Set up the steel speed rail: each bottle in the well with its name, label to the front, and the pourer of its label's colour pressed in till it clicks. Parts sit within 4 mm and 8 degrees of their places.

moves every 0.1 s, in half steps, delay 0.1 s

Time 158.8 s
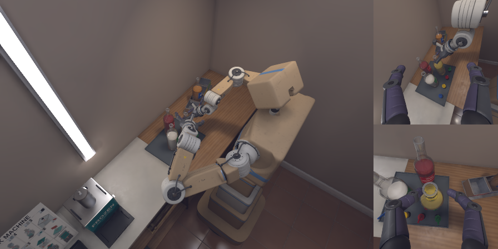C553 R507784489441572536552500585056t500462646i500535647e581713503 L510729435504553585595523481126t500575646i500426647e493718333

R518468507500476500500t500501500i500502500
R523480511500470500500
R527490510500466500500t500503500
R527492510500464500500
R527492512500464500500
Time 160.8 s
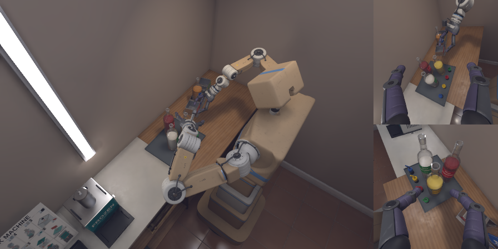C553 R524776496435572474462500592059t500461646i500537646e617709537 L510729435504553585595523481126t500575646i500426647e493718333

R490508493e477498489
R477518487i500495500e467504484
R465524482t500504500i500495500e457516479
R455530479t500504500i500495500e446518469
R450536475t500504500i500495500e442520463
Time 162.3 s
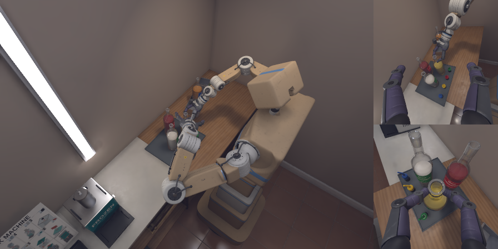C553 R505790487435572474462500592025t500479646i500521647e598715525 L510729435504553585595523481126t500575646i500426647e493719333

Rt500504499i500490497
Rt500515493i500472488
R502496502t500525486i500458476
R504490500t500529484i500456473
R506482500t500529484e494478496
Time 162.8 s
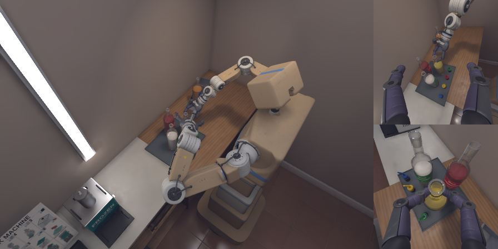C553 R505790487436572474462500592020t500482645i500519646e598715525 L510729435504553585595523481126t500575646i500426647e493719333

R506470502498502500500e498468498
R506458508498504502500t500529484
R515454515500506502500
R526446527500510502500
R532444538498516502500
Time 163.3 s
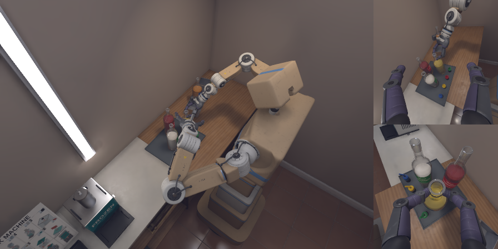C553 R507783489435572476465500594020t500482645i500519646e601707528 L510729435504553585595523481126t500575646i500426647e493718333

R541450550498522504500
R550456561500526504500
R556460571500530504500
R559470577500532504500
R561476580498534502500
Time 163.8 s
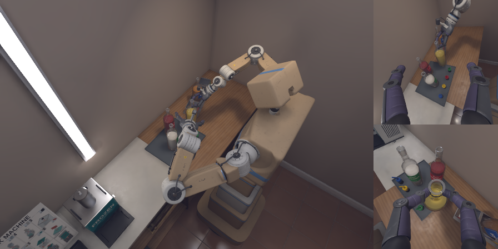C553 R519773506429570492488500599020t500482645i500519646e617701536 L510729435504553585595523481126t500575646i500426647e493718333

R559478585500534502500
R557480589500536500500
R555484589500536498500
R551486589500536498500
R549490589500536498500
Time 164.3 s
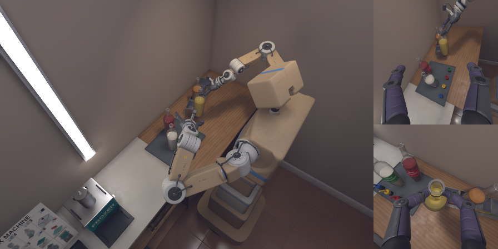C553 R532769527429569512517501598020t500482645i500519646e630700541 L510729435504553585595523481126t500575646i500426647e493718333

R549490589500536498500
R549490589500536496500
R550490591500536496500
R547490589500536496500
R539490588500536498500
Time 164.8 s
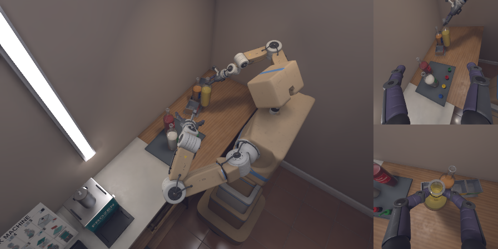C553 R547769556440572536552501586020t500482645i500519646e641700542 L510729435504553585595523481126t500575646i500426647e493718333

R527490583500536498500
R515492581500536498500
R499492576500536500500
R482492573500536500500e425498488
R466494566502534500500e407500480
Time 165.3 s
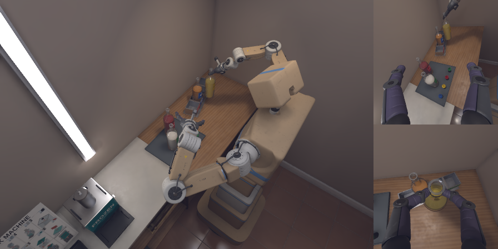C553 R551769580456573552577501564020t500482645i500519646e632700541 L510729436504553584595523481126t500575646i500426647e493718333

R457494557504532500500
R455494545504528502500
R456492535502524502500
R463492524502518502500
R473492516504512500500
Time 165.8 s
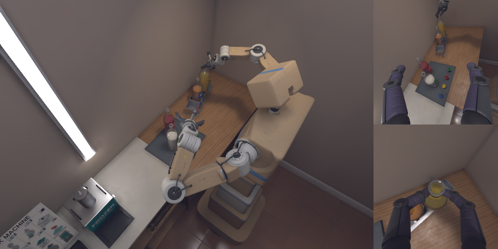C553 R540770595471573562591501541020t500482645i500519646e609703533 L510729436504553584595523481126t500575646i500426647e493718333

R485492509504508500500
R494492500
R500490496
hold
hold
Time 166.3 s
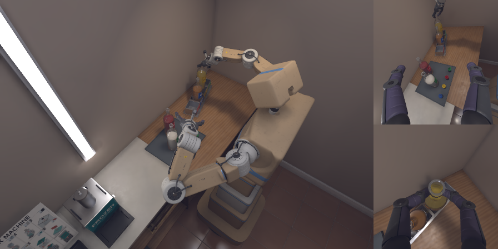C553 R536770598474572564593500537020t500482645i500519646e603706529 L510729435504553585595523481126t500575646i500426647e493718333

hold
hold
hold
R506490492
R505490490
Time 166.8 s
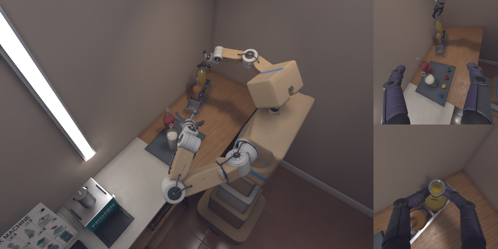C553 R536770597474572564593500537020t500482645i500519646e603705529 L510729435504553584595523481126t500575646i500426647e493718333

hold
hold
R506492496
R508496494
R508506494
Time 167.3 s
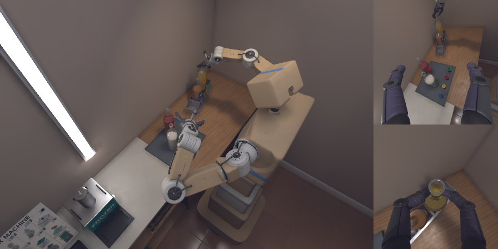C553 R537770597474572564593500537020t500482645i500519646e604705530 L510729435504553585595523481126t500575646i500426647e493718333

R508518496
R508534496
R504544496498500500500
R502546498498500498500
R502546498
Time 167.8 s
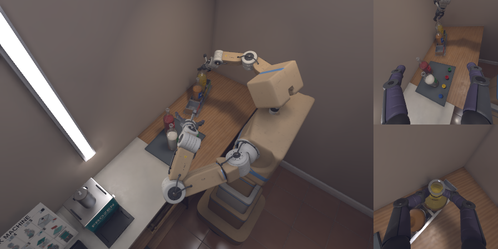C553 R537779597475573564593500537020t500482645i500519646e603710529 L510729435504553584595523481126t500575646i500426647e493718333

R504538496
R504524496500500500500
R504510496
R506500494
R506494494
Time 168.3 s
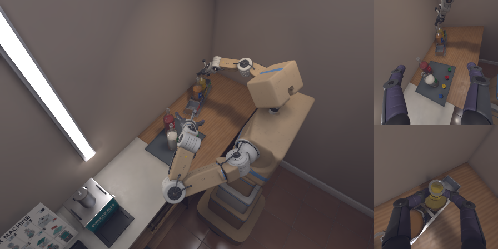C553 R536790598475573563593499537020t500482645i500519646e599719525 L510729435504553584595523481126t500575646i500426647e493718333

hold
hold
R506498496t500523489i500466483
R506500496t500508497i500487496
Rt500499500i500501500
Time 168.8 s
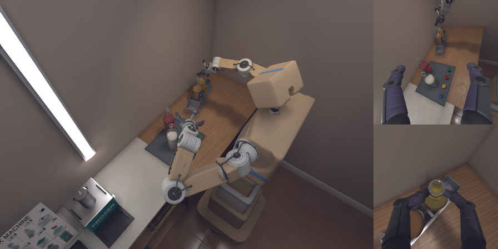C553 R536790598475573564593499537020t500482645i500519646e598720525 L510729435504553585595523481126t500575646i500426647e493718333

Rt500497500i500503500
Rt500496500i500504500
hold
hold
Rt500499500i500501500
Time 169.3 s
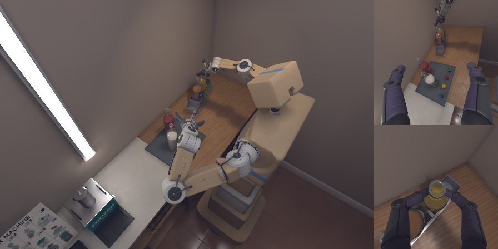C553 R536791598475573563593499537029t500477645i500523647e598720524 L510729435504553585595523481126t500575646i500426647e493719333

Rt500498500i500501500
R510496495i500501500
Rt500498501
hold
R506496498
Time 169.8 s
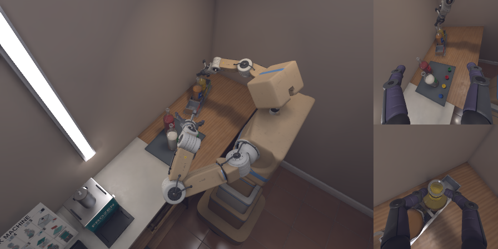C553 R537791597475573563593499537033t500475646i500524647e599720525 L510729435504553585595523481126t500575646i500426647e493718333

hold
R506492496t500488500i500512500
R506482496t500487500i500514500
R508468492i500512500
R507452482
R504446462500498500500
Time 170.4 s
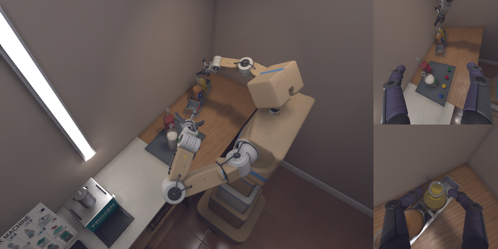C553 R537787597475573563593499537056t500463646i500536647e600717527 L510729435504553585595523481126t500575646i500426647e493719333

R502446438502496500500
R499450422502496502500
R499462420502496502500
R498472430
R499482454500498500500
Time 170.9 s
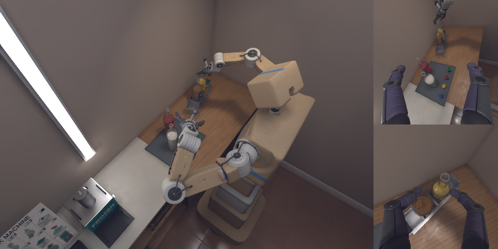C553 R536774579472571564591500540059t500462646i500538647e607704531 L510729435504553585595523481126t500575646i500426647e493719333

R500490474
hold
R504498496
hold
hold
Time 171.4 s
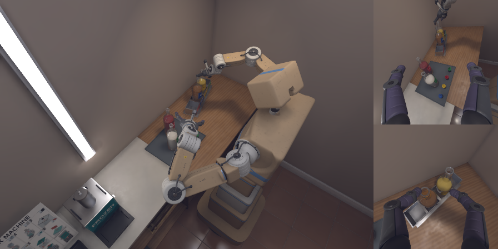C553 R535772574471572564591500541059t500462646i500538647e607703531 L510729435504553585595523481126t500575646i500426647e493719333

hold
hold
R500500502
hold
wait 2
B499502502
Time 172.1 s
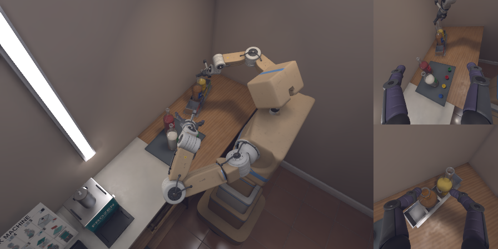C553 R535773575471572564591500541059t500462646i500538647e606703531 L510729435504553585595523481126t500575646i500426647e493719333

B497509509
B494520519
B491531529
B488540538
B486546543
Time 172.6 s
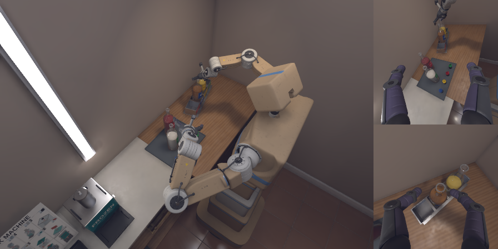C553 R521773560467572561588500547059t500462646i500538647e592703518 L505729419498553584596523488126t500575646i500426647e497718310

B485550547
B484551549
B484549548
B485546545
B488539537
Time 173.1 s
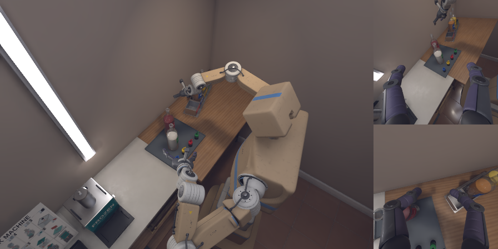C553 R488773515457572555579500562059t500462646i500538647e565703487 L497729374483553583597523505126t500575646i500426647e507718267

B492530528
B495520519
hold
hold
hold
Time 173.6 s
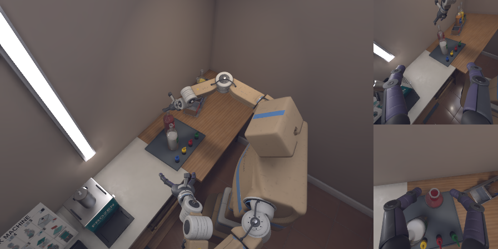C553 R476773495453572552574500567059t500462646i500538647e558703476 L496729354477553582597523512126t500575646i500426647e511718254

hold
hold
hold
hold
hold
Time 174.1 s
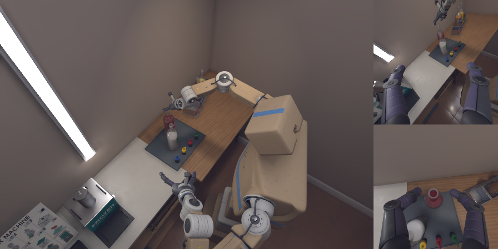C553 R476773495453571552574500568059t500462646i500538647e557703476 L496729355477553582597523512126t500575646i500426647e512718253

hold
hold
R511498491
R521502481502498502500
R538506466504496504500
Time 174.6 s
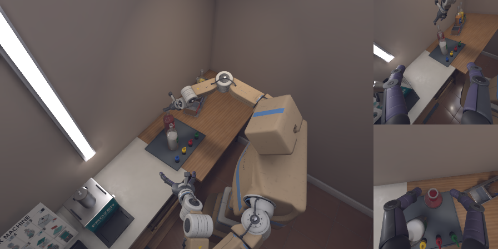C553 R477773495453572552574500567059t500462646i500538647e558703476 L496729355477553582597523512126t500575646i500426647e512719253

R553512451504494504500
R564518438504492506500
R570526432504492506500e494500492
R562538436502488500500e487504487
R552554439498484494500e489518491
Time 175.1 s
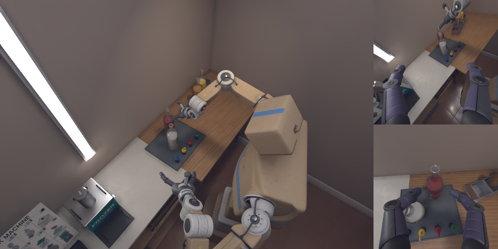C553 R492778479446567551568501573059t500462646i500538647e559704478 L496729355477553582597523512126t500575646i500426647e512718253

R539572448491480489500
R527580452489478487500
R519580447491480489500e500554500
R508572435494488494500
R497562422498498500500
